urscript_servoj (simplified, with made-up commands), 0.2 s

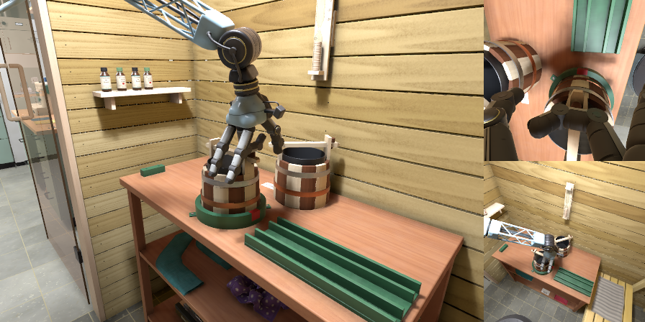R joints 10 55 -62 102 69 53 119, 520 -560 961, 17 -14 -98, -75 62 -22, 30, tips 0 -79 176, 30 122 159, 0 -26 116, -30 124 157. Torso joints 526. Camera -203 -622 1191, 94 14 -31, 14 -99 0
servoj([0.1691, 0.9560, -1.0863, 1.7867, 1.2031, 0.9337, 2.0712])
rq_move(205)
set_thumb([0.000, -0.079, 0.176])
set_index([0.030, 0.122, 0.159])
set_middle([0.000, -0.026, 0.116])
set_ring([-0.030, 0.124, 0.157])
set_torso([0.526])

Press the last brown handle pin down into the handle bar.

servoj([0.1747, 0.9608, -1.0675, 1.7974, 1.2336, 0.9095, 2.0477])
rq_move(198)
set_thumb([0.000, -0.080, 0.176])
set_index([0.030, 0.126, 0.156])
set_middle([0.000, -0.022, 0.125])
set_ring([-0.030, 0.125, 0.156])
set_torso([0.525])
